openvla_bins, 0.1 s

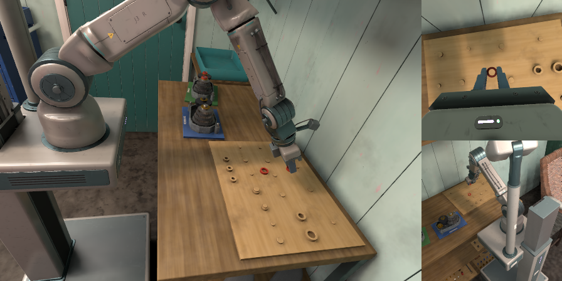R 260 82 752, 37 70 61, 12 61 -78, 22. Base. Camera 1341, 15 -79 -59

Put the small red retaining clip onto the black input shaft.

116 116 137 130 122 123 0 128 128 128
